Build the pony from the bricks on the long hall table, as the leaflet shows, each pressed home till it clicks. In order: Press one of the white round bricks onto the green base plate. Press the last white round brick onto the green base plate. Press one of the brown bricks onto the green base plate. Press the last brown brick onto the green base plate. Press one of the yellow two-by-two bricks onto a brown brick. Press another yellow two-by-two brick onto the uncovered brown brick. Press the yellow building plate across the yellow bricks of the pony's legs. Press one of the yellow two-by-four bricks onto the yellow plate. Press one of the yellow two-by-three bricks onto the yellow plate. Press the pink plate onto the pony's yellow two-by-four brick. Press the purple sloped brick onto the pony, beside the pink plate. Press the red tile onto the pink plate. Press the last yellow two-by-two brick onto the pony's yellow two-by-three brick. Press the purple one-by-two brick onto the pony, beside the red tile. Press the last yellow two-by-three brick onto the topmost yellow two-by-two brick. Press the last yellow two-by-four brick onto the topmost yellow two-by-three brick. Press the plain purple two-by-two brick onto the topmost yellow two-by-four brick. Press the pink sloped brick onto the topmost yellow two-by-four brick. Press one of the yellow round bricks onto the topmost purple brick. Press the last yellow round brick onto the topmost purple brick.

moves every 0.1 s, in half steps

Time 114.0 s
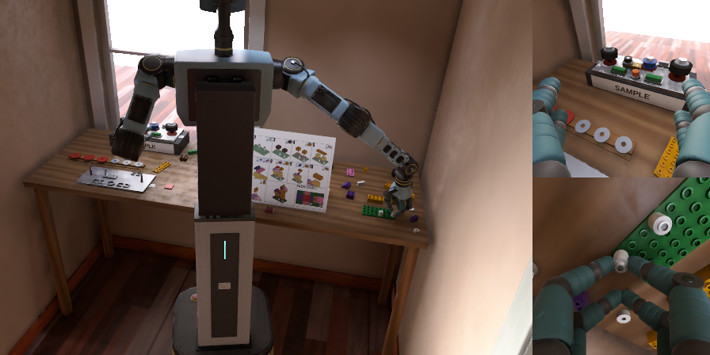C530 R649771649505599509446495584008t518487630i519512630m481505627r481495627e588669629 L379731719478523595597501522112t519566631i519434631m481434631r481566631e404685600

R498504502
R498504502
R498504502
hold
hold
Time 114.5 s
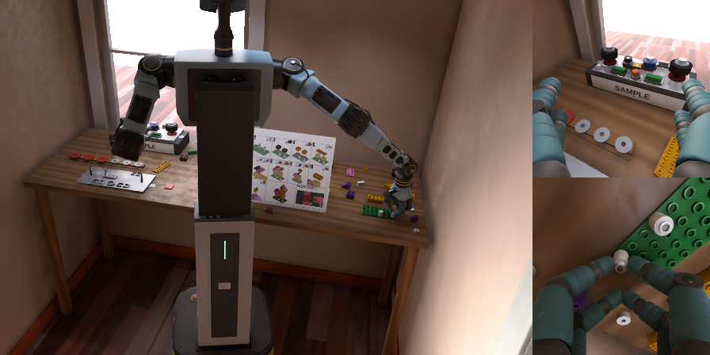C530 R649772649505599509446495584008t518487630i519512630m481505627r481495627e588670630 L379731719478523595597501522112t519566631i519434631m481434631r481566631e404685600

hold
R498502502
R498504502t500525486i499462471
Ri499462471
R498504502i499462471
R500504502
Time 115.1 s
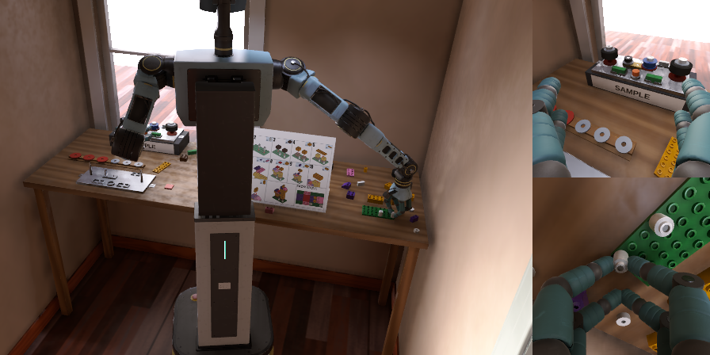C530 R649772649505599509446495584008t518487630i519512630m481505627r481495627e588670630 L379731719478523595597501522112t519566631i519434631m481434631r481566631e404685600

R500504502
hold
R498502500t501526486i499462471
Rt501526485i499462470m500470477
Ri499462470
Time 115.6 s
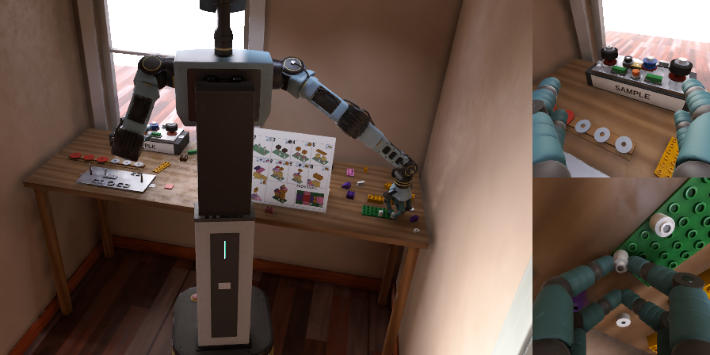C530 R649773649505599509446495584008t519487630i519512630m481505627r481495627e588670631 L379731719478523595597501522112t519566631i519434631m481434631r481566631e404685600

Ri499462471
Ri499461470r500530477
R498502502
R498504502496500499500
R497506504494500497500
R497506504490500496500
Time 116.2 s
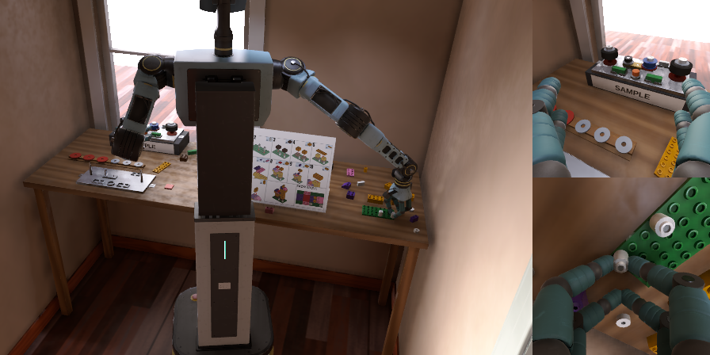C530 R649773649506600508446496584008t519488630i519512630m481505627r481495627e588670631 L379731719478523595597501522112t519566631i519434631m481434631r481566631e404685600

R497504504490500496500
Rt499526485i499461469m500469476r500531476
R498506502496500499500
hold
hold
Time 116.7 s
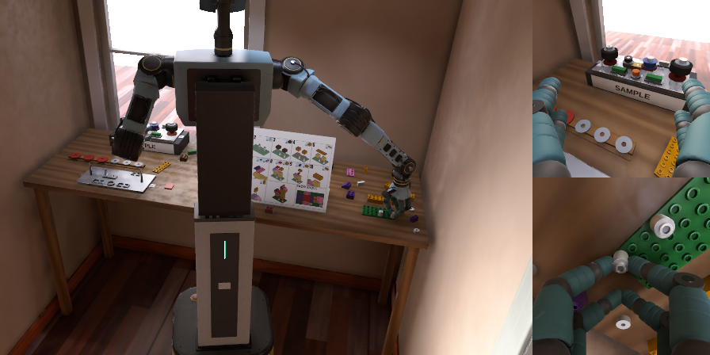C530 R649773649507600503446501584008t518487630i519512629m481505627r481495627e589669631 L378731719478523595597501522112t519566631i519434631m481434631r481566631e404685600

Rt500527485i499460469m500469475r500531475
hold
hold
R500504502t500514493i499477487m500482489r500518489e492510497 Lt500488500i500512500m500512500r500488500
R500502502t500499500i500500499m500500501r500500501e491512495
R500500502t500498500i500502500m500502500r500498500e489512494 Lt500489500i500511500m500511500r500489500
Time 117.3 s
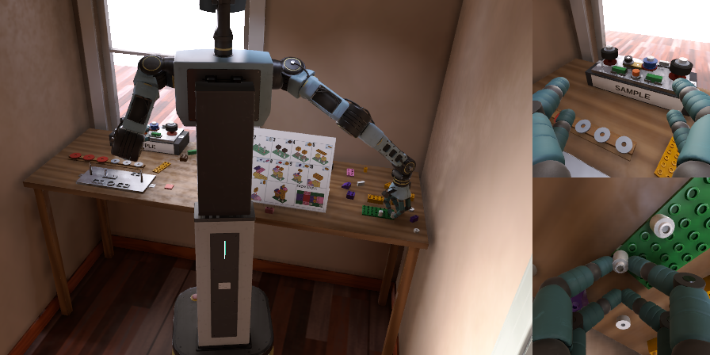C530 R649773649507600503446501584010t518486630i519513630m481506628r481495628e589670631 L378731719478523595597501522099t519557632i519442632m481442632r481558632e404685600

R500496500t500496500i500504500m500504500r500496500e491506493 Lt500489499i500510499m500511499r500490499
R500484502t500490500i500511501m500512501r500488501 Lt500489500i500511500m500511500r500489500
R498466502t500482500i500520501m500520502r500480502 Lt500489500i500511500m500511500r500489500
R498442500t500487501i500514501m500519503r500481503 Lt500488500i500512500m500512500r500488500
R496422499m500514502r500486502e504434464 Lt500488500i500511500m500511500r500489500
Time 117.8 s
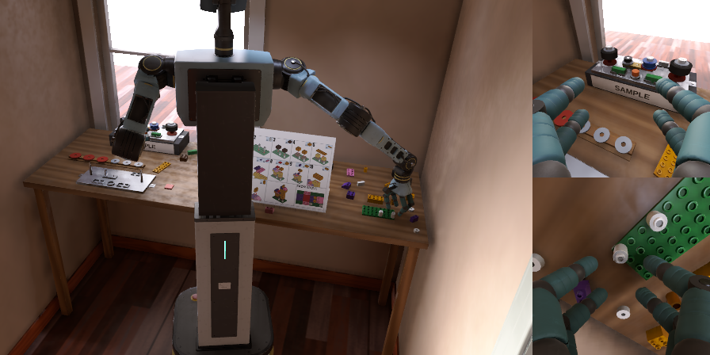C530 R649767649507600503446501584044t518469631i519530631m481525630r481475630e588667628 L379731719478523595597501522063t519538631i519459631m481459631r481541631e404685600

R498412500 Lt500494500i500511500m500511500r500489500
R498416502r500496500 Lt500495500i500505500m500505500r500495500
R497440504m500502500 Lt500497500i500505500m500505500r500495500
R497466504 Lt500496499i500505499m500505499r500495499
Rm500501500r500499500 Lt500489498i500516497m500516497r500484497
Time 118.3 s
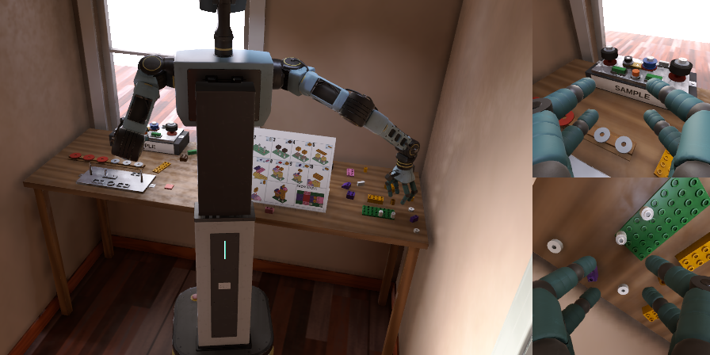C530 R649755649507600503446501584046t518469631i519531631m481530631r481470631e588656622 L379731719478523595597501522048t519531631i519468631m481468631r481532631e404685600

Lt500496499i500506499m500506499r500494499
Lt500503501i500498501m500497501r500502501
Lt500506501i500493501m500493501r500507501
hold
hold
L495502503
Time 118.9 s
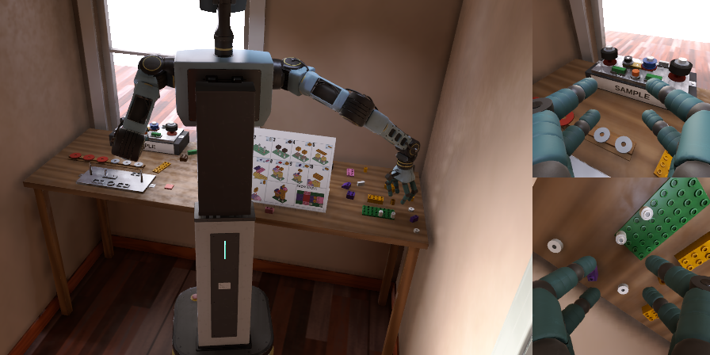C530 R649754649507600503446501584046t518469631i519531631m481531631r481469631e588656622 L379731719478523595597501522045t519531631i519470631m481470631r481530631e404685600

hold
hold
hold
hold
B500500496
B500500483
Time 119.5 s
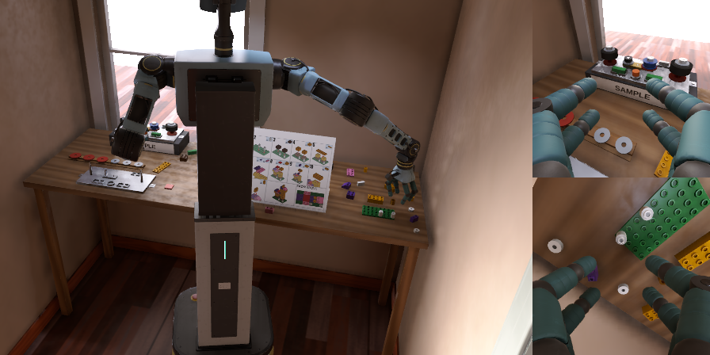C530 R649754649507600503446501584046t518469631i519531631m481531631r481469631e588656622 L379731719478523595598501522046t519531631i519469631m481469631r481531631e404685600

B500501465
B500501450
R498498500 B500501440
B500501437
B501501440
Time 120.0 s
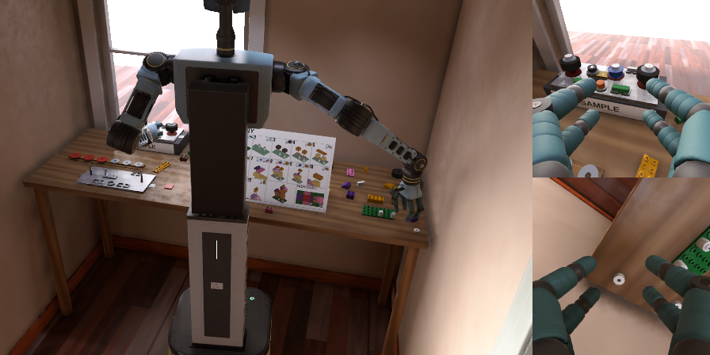C530 R647754616507600502463501593046t518469631i519531631m481531631r481469631e582656602 L395731736497523597600501503046t519531631i519469631m481469631r481531631e397685615

L498502502 B501501450
B500500464
B500500482
hold
hold
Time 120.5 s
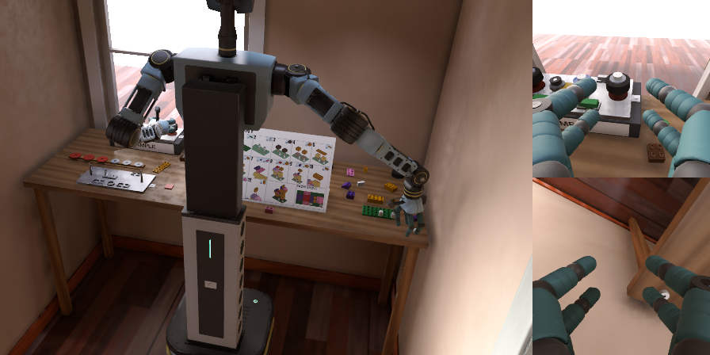C530 R643754597507600501474501596046t518469631i519531631m481531631r481469631e576656590 L406731745508523597600501492046t519531631i519469631m481469631r481531631e395685624

hold
hold
hold
L523510505488518502500
L548518507476536504500
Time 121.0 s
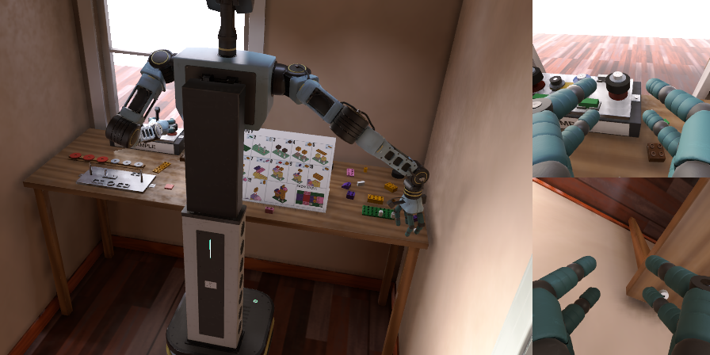C530 R643754598507600501473501596046t518469631i519531631m481531631r481469631e576656590 L407731745509524597599501490046t519531631i519469631m481469631r481531631e394685624

L566522510465554507500
L572518511459562512500
L572514511458566516500
L572510511459568520500
L572508509461568524500
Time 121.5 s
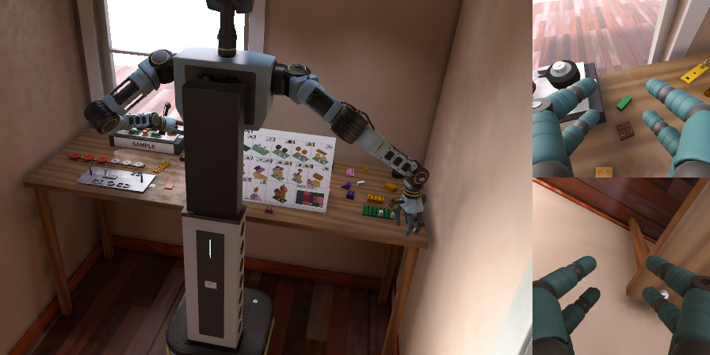C530 R643754598507600501473501596046t518469631i519531631m481531631r481469631e576656590 L422735747542549576587502450046t519531631i519469631m481469631r481531631e371677641

L570506510462568528500
L568504510466568531500
L564504511469568533500
L556506512473566536500e494476651
L552506512476566540500
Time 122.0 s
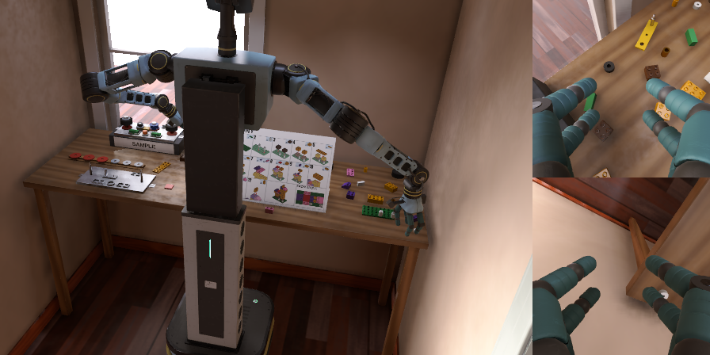C530 R643754598507600501473501596046t518469631i519531631m481531631r481469631e576656590 L437737748556574537554501416046t519531631i519469631m481469631r481531631e359666676

L558508510480568541500
L566506506484570543500
L570510506488570544500
L570514508492570544500
L568520510497570545500
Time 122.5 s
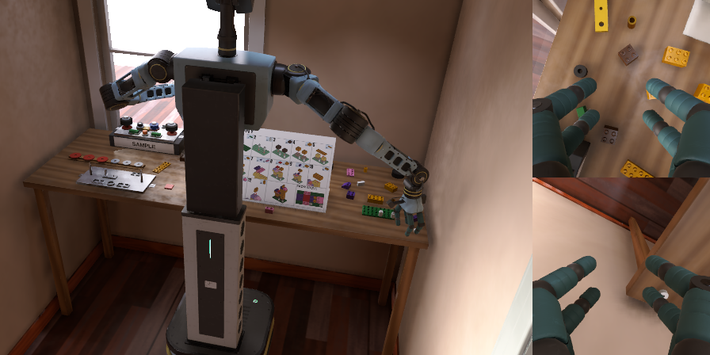C530 R643754598507600501473501596046t518469631i519531631m481531631r481469631e576656590 L449741749540592504509501400046t519531631i519469631m481469631r481531631e372682694

L566528508503568546500
L562536507507568545500
L557544504513568545500
L549556503516568542500
L543566502520566541500
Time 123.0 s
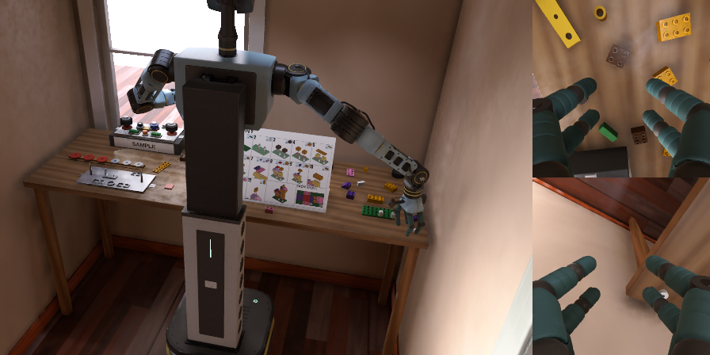C530 R643754598507600501473501596046t518469631i519531631m481531631r481469631e576656590 L461749750509600497460500408046t519531631i519469631m481469631r481531631e393690709

L535572501522562537500
L526572500523556531500
L516554500517540520500
L508530499510524511500
hold
